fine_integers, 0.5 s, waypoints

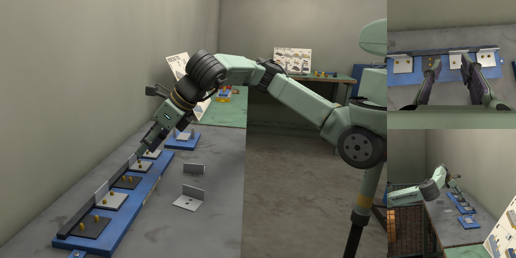R 783 6 90, 57 -14 -81, -24 -97 0, 42. Camera 660 678 364, 1 -95 -32, -100 -2 3
78301,628,8992,28945,-3546,9463,4245

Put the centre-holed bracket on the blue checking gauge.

65977,9899,7292,27895,-6761,8751,2768
